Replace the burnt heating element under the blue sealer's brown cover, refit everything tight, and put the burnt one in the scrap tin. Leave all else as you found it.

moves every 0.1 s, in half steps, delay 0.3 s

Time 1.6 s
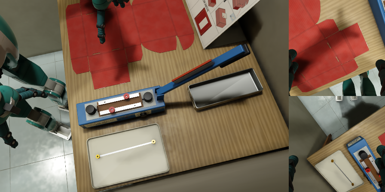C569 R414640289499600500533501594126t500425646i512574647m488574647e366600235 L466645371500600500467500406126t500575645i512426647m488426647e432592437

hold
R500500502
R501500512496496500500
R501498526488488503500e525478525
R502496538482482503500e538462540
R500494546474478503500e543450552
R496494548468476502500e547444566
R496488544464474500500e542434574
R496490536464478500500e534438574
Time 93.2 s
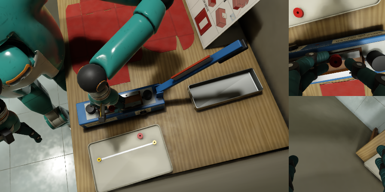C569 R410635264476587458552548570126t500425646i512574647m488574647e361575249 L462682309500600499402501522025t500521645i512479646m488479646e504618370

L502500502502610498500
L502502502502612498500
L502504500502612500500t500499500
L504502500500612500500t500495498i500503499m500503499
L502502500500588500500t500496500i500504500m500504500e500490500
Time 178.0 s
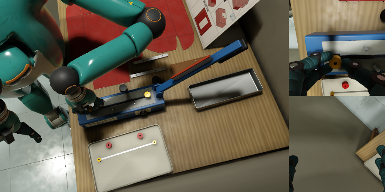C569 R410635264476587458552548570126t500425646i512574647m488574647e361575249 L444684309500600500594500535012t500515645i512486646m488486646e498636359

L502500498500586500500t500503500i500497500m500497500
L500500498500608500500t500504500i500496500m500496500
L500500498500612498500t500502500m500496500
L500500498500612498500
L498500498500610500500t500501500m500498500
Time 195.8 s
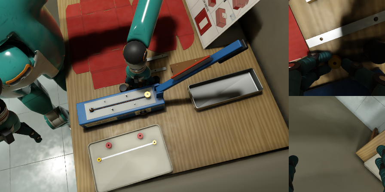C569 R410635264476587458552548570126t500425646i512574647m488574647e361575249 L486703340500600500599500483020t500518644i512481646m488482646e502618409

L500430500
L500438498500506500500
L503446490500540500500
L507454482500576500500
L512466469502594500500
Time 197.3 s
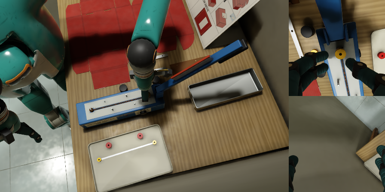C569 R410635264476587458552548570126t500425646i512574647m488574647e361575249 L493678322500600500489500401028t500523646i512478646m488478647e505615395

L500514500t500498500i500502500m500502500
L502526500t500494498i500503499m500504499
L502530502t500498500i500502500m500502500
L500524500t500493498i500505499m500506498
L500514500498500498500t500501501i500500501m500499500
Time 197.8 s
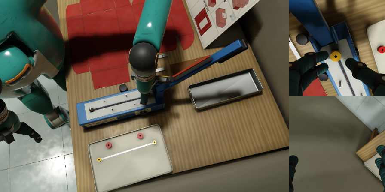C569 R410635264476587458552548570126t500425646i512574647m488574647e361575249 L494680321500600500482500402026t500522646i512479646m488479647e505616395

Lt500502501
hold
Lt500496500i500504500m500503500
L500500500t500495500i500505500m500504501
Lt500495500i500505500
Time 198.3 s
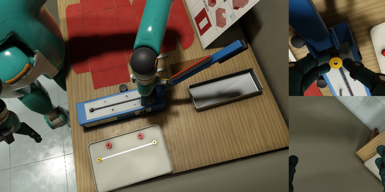C569 R410635264476587458552548570126t500425646i512574647m488574647e361575249 L494684321500600499482499402022t500520645i512481647m488481646e505617395

Lt500499500i500505500m500504500
Lt500501500i500506500m500506500
Li500506500
Lt500494498i500504498m500503499
Lt500485494i500508496m500508496
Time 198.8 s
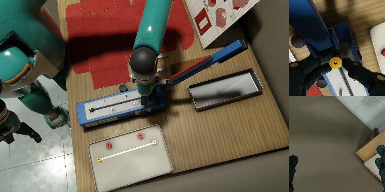C569 R410635264476587458552548570126t500425646i512574647m488574647e361575249 L494684321501600499482499402014t500516646i512485647m488485647e505617395

Lt500478490i500514493m500513493
Lt500478490i500516493m500515493
Li500516493
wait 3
L502498500500458502500
L502498500500414502500
L502498502500398500500t500482492i500514494m500513495
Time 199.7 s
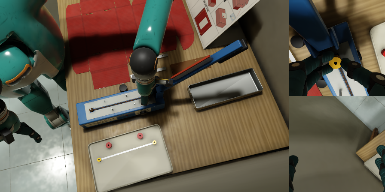C569 R410635264476587458552548570126t500425646i512574647m488574647e361575249 L494684321501600499482499402010t500514645i512488647m488487646e505618395

L502498502500396500500t500486494i500511495m500510496
L502500502498396502500
L502500502498404502500t500488495i500509496m500509496e500496502
L502498502500436500500t500496499i500503499m500503499
L502498500500482500500t500501500i500499500m500499500
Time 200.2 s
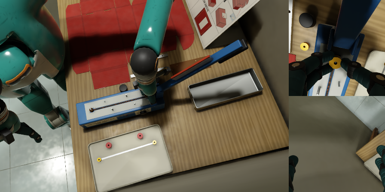C569 R410635264476587458552548570126t500425646i512574647m488574647e361575249 L494684321500600500557499418010t500514645i512488646m488487646e505619395

L500500500500536500500t500502500i500498500m500498500
L500500500500580500500t500503500i500498500m500498500
L498500500502600498500t500504500i500497500m500497500
L498500498502602498500i500498500
L496500498500602500500
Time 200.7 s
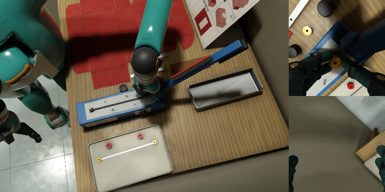C569 R410635264476587458552548570126t500425646i512574647m488574647e361575249 L495684321500600499576499435014t500516646i512485647m488484647e505618395

L498500500500596500500t500495500i500505500m500505500
L498500500500562498500
L500500500500526500500t500495500i500506500m500506500
L500500500500508500500t500499499i500502499m500502499
L500500500500504500500t500491496i500507497m500507497
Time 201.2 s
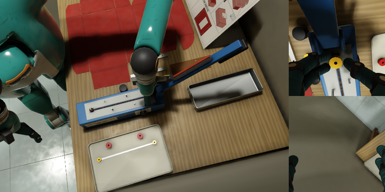C569 R410635264476587458552548570126t500425646i512574647m488574647e361575249 L494684321500600499495499400019t500519646i512484647m488482647e505618395

Lt500483492i500513494m500513494
Lt500478490i500517493m500517493
Lt500479490
Lm500515494
hold
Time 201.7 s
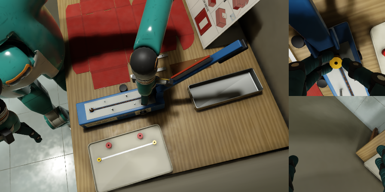C569 R410635264476587458552548570126t500425646i512574647m488574647e361575249 L494684321500600499481499402012t500515645i512487646m488486646e505618395

hold
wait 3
L502498500500458500500t500483492i500513494m500512495
L502498500500414500500t500485493i500512495m500510496
L502498500498398502500t500486494i500510496e500496502
L504498502498398502500t500487495i500509496m500509497
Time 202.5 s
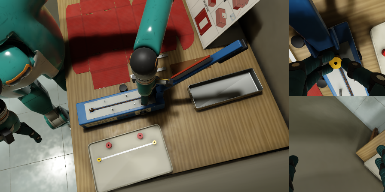C569 R410635264476587458552548570126t500425646i512574647m488574647e361575249 L494684321500600499485500401010t500514645i512488646m488487646e505618395

L502498502500396500500t500488495m500508497
L502498502500402500500t500491497i500507498m500507498
L502498502500436500500t500497499i500502499m500503499
L502498500500480500500t500501500i500499500m500500499
L500500500500538500500t500502500i500498500m500499500
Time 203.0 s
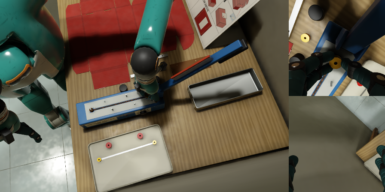C569 R410635264476587458552548570126t500425646i512574647m488574647e361575249 L495684321501600500571499430011t500515645i512488646m488486647e505618395

L500500500500582500500t500503500i500497500m500498500
L498500500500600500500t500503500m500498500
L498500498502604498500m500498499
L498500498502604498500i500498499
L498500498500598500500t500496500i500505500m500505500
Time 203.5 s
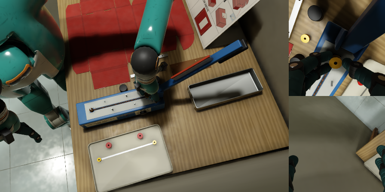C569 R410635264476587458552548570126t500425646i512574647m488574647e361575249 L495684321500600499547499412018t500518645i512484647m488483647e505618395

L498500500500562500500t500495500i500505500m500504500
L500500502500518500500t500495500m500501500
L500500500500464500500t500498499i500501499m500501499
L502500500500420500500t500494497i500504498m500504498e500496500
L502500500498400502500t500490495i500506497m500508497
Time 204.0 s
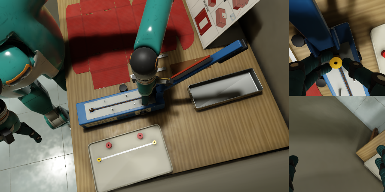C569 R410635264476587458552548570126t500425646i512574647m488574647e361575249 L494684321500600500483500401015t500517646i512486647m488484647e505618395

L502498502498396502500t500493497i500504498m500505498
L502500502500396502500i500505499m500506499
L502498502500404500500t500496499i500503499m500504499
L500498502500436500500t500498500i500501500m500501500
L500500500500480500500t500501500i500499500m500499500
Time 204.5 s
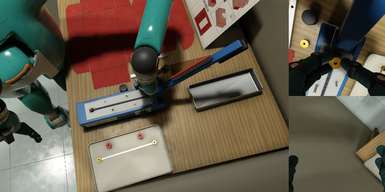C569 R410635264476587458552548570126t500425646i512574647m488574647e361575249 L495684321500600499557499418012t500515645i512487646m488485646e505618395

L500500498500536500500t500502500i500498500m500498500
L500500498500582500500t500502499i500497499m500498499
L498500500500600498500
L498500500502604498500
L498500500502604498500
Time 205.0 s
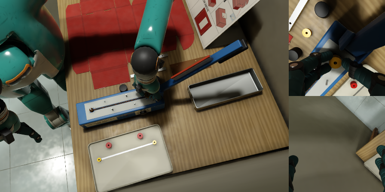C569 R410635264476587458552548570126t500425646i512574647m488574647e361575249 L495684321500600499563500422016t500517645i512484646m488483646e505618395

L498500498500598500500t500498501i500502501m500502501
L498500500500564500500t500497501
L500500500500518500500t500497501i500503501m500503501
L500500500500462500500t500501500i500505500m500504500e502494500
L502500500500420500500i500505500m500501500
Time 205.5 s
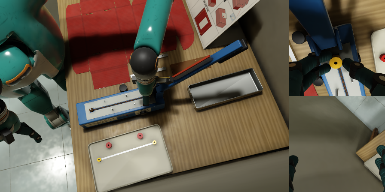C569 R410635264476587458552548570126t500425646i512574647m488574647e361575249 L494684321500600499484500401016t500517645i512484646m488483646e505618395

L502500500500400502500t500496498i500501499m500502499
L502498500498396502500t500491497i500503498m500505498
L500500500498396500500t500488496i500506497m500508497
L500500502500402500500t500493498i500504498m500506498
L500500500500438500500t500499500i500501500m500502500
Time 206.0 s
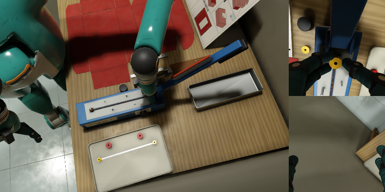C569 R410635264476587458552548570126t500425646i512574647m488574647e361575249 L495684321500600500549500413013t500516645i512487646m488484647e505618395

L500500500500482500500t500502500i500499500m500499500
L500500500500536500500t500504500i500498500m500497500
L500500498500580500500t500504500i500497500m500497500
L498500498500600500500
L498500498500604498500t500501500
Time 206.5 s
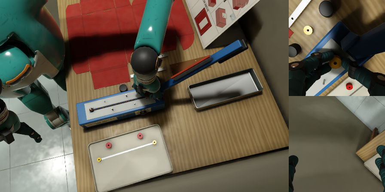C569 R410635264476587458552548570126t500425646i512574647m488574647e361575249 L495684321500600500576499435015t500517645i512486646m488483647e505618395

L498500500502604498500
L498500500502598498500t500496500i500504500m500505500e500490498
L498500500500564500500t500495500i500505500m500506500
L500498500500518500500i500505500m500506500
L500502500500462502500t500499500i500501500m500502499
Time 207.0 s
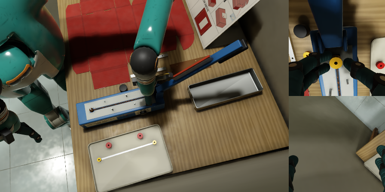C569 R410635264476587458552548570126t500425646i512574647m488574647e361575249 L494684321501600500493500400019t500519645i512485647m488482647e505617395

L502500500500418502500t500496498i500503498m500503498
L502500500500400500500t500492497i500505498m500506498
L502500500500396500500i500505498m500506498
L502500502498396500500
L502500502498402500500t500495498m500504498
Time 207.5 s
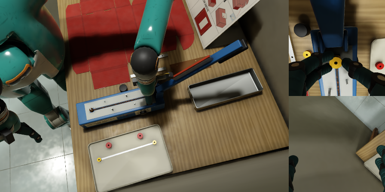C569 R410635264476587458552548570126t500425646i512574647m488574647e361575249 L494684321500600500522500402013t500516645i512487646m488485647e505617395

L502500500500436500500t500498500i500501500m500502500
L502500500500482500500t500501500i500499500m500499500
L500500500500538500500t500503500i500498500m500498500
L500500500500582500500t500504500i500497500m500497500
L500500498500600500500
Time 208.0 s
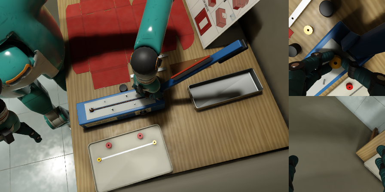C569 R410635264476587458552548570126t500425646i512574647m488574647e361575249 L495684321501600500583499444013t500515645i512487647m488485647e505619395

L498500498500604498500t500501500
L496500500502604498500i500498500e502490496
L498500500502596498500t500496500i500505500m500505500
L498500498500562500500t500495500m500506500
L498500500500526500500t500495500m500506500
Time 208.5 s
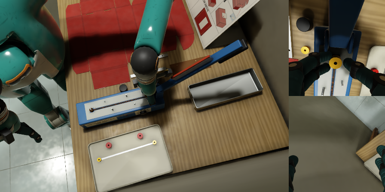C569 R410635264476587458552548570126t500425646i512574647m488574647e361575249 L494684321500600499520499402020t500519645i512484647m488482647e505618395

Lt500499499i500502499m500503499
L500500500t500494497i500505497m500505497
Lt500490496i500508497m500508497
Lt500489496i500509497m500508497
L500498500500494500500i500508497m500508497
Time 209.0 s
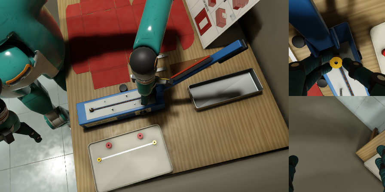C569 R410635264476587458552548570126t500425646i512574647m488574647e361575249 L494684321501600500482500402014t500517645i512486647m488485647e505617395

L502498500500458502500
L502500500498418502500m500508497
L502500500498400500500t500492497i500506498m500507498
L502498500500398500500t500494497i500505498m500506498
L502498502500396502500
